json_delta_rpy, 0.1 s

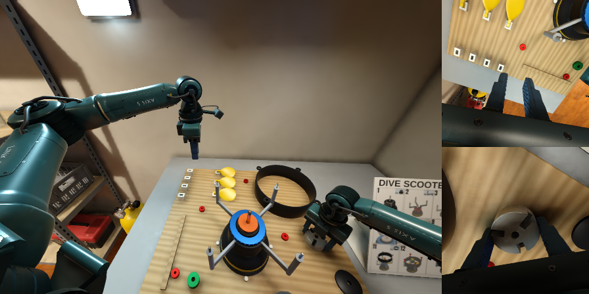R 477 -187 35, 0 0 -100, -54 -84 0, 63. L 470 261 291, -1 0 -100, -90 -44 0, 24. Base. Camera 113 32 582, 79 30 -54, 35 -94 0

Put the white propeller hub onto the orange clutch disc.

{"right": {"position": {"x": -0.1, "y": -0.1, "z": 17.7}, "grip": 0.48}}
